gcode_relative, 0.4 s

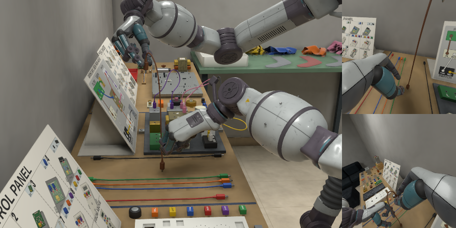R 687 4 339, -45 54 -70, 77 64 0, 0, tips 22 44 153, 24 73 156, 9 55 82. L 603 87 95, 26 -47 -85, -87 -49 0, 11, tips 21 -36 153, 23 -81 155, 9 -54 93. Base. Camera 658 1147 582, -4 -94 -34, -100 5 0

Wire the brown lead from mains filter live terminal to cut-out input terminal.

T2 G91 G1 X5.0 Y-12.1 Z-16.0 A-1.1 B0.2 C14.8 S10.9
